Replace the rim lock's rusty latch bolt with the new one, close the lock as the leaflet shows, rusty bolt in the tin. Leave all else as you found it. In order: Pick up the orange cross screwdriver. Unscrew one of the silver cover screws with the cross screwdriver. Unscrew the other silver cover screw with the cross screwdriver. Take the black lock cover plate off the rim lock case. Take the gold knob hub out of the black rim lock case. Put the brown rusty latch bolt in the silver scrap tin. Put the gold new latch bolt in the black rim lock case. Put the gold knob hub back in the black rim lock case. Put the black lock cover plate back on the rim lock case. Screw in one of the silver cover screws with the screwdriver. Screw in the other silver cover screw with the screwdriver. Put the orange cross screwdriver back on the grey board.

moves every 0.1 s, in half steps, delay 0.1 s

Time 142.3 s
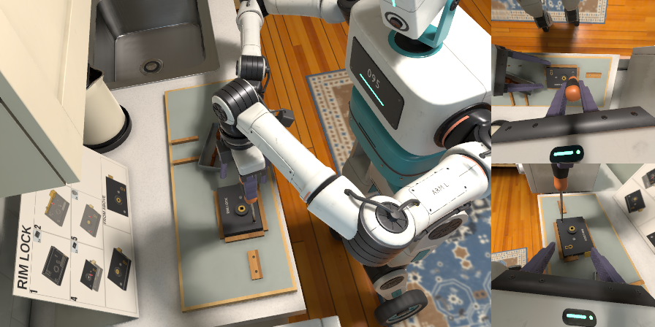C555 R476739403486571431402500519090e488699524 L482707377499600499524499403028e533658325

L500488500502460499500e504484503
L500494500500416500500e505482502
L500498500498400501500
L500500500501398502500
L500500500501396502500e507482501
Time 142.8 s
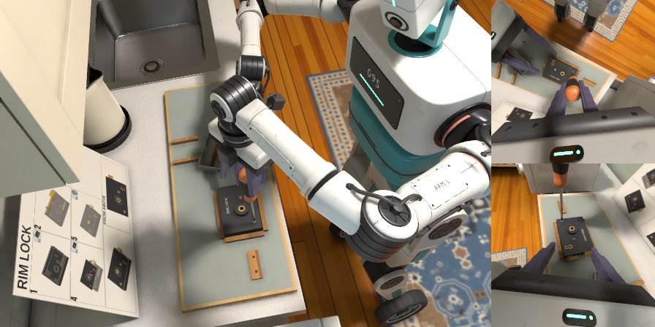C555 R476739403486571431402500519090e488699524 L482706377500600499582500442028e534654326

L500500500500396500500
L500498500500396500500
L500500500501396502500
L500500500501396502500
L500500500500396500500e507480505
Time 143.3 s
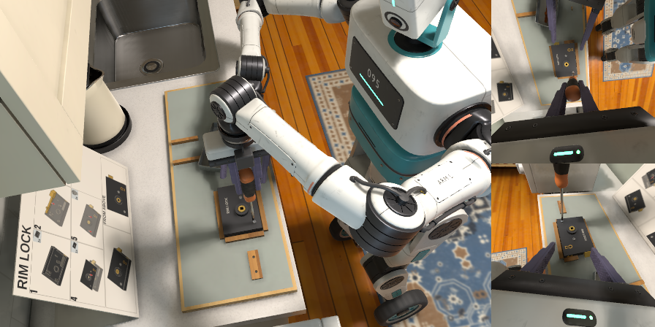C555 R476739403486571431402500519090e488699524 L482706377500600500592500538028e536650326

L500498500500396500500
L501498502501396502500
L500500500501396502500
L502500499500396500500
L500498500500396500500e509474508
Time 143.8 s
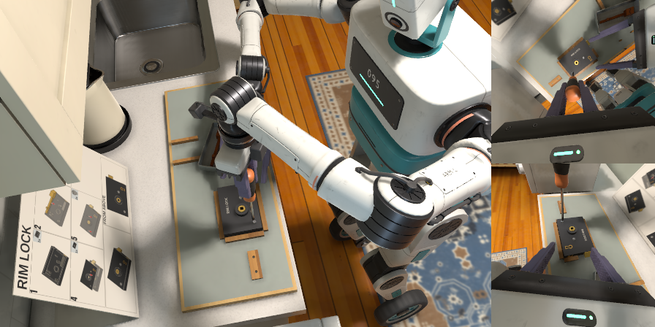C555 R476739403486571431402500519090e488699524 L482706377500600500517500598028e538645327

L500500500500396500500
L500500500500396500500
L500500500500396500500
L500498500500396500500
L500498500498396501500
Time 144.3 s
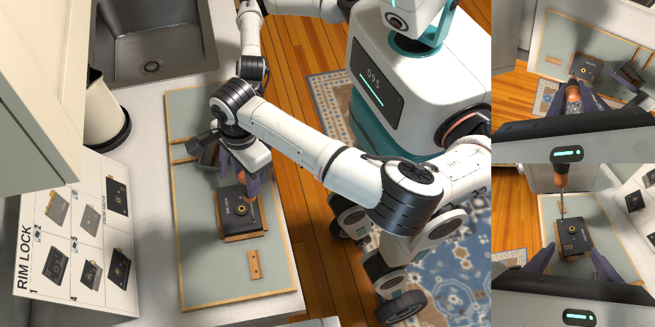C555 R476739403486571431402500519090e488699524 L482706377500600501426500567028e540639329

L500500500498396501500e511472515
L500500500500398500500
L500498500500398500500
L500500500500404500500
L500508500500440500500
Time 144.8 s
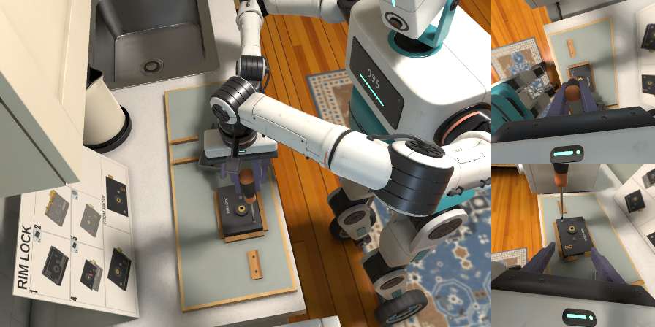C555 R476739403486571431402500519090e488699524 L482706377500600500403500477028e543632333

L500516500500480500500
L500514500
L500506500500500500500
hold
hold
L499506498500544500500
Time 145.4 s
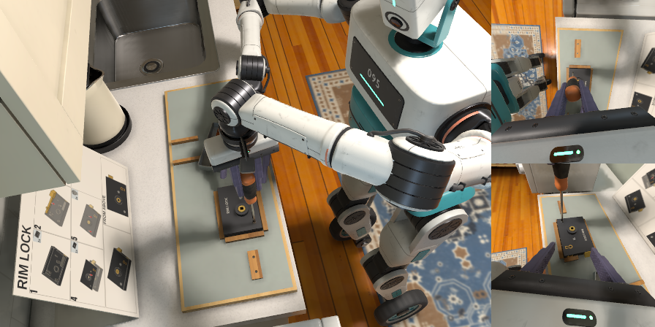C555 R476739403486571431402500519090e488699524 L482707377500600500405500468028e543632333

L499506498500590500500
L499506498500604500500
L499506498500606500500e492522486
L499506498500606500500
L499506498500606500500
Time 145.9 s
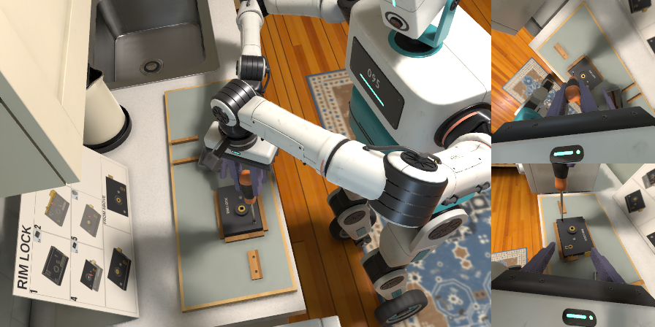C555 R476739403486571431402500519090e488699524 L482707377500600500417500556028e540638330

L499506498500606500500
L499506498500606500500
L499506498500606500500
L497506499502606499500e493520492
L497506499502608499500
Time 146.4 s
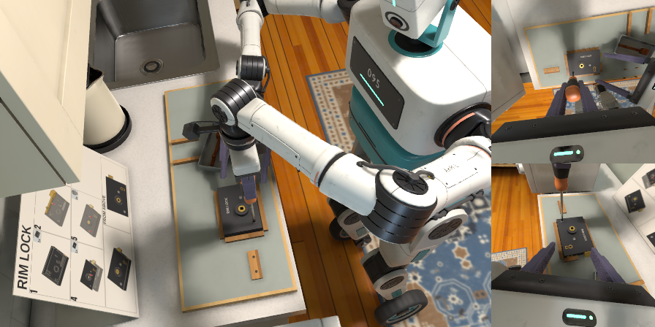C555 R476739403486571431402500519090e488699524 L482707377501600500503500600028e538644328

L498506501500608500500
L500506500501606502500
L499506498503606501500
L497506499502606499500
L498506501502606499500e495516496
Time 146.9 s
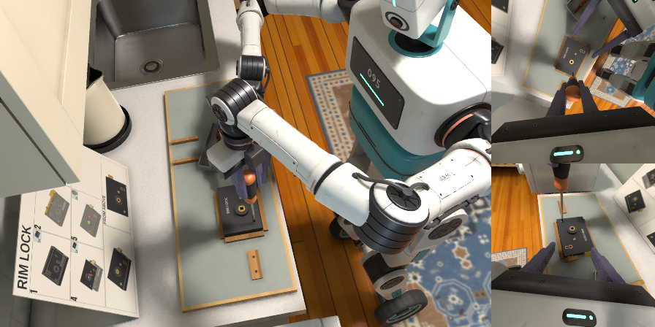C555 R476739403486571431402500519090e488699524 L482708377501600499586500551028e536650326

L498506501502606499500
L498506501502606499500
L498506501502606499500
L498506501502606499500
L500506500502606499500
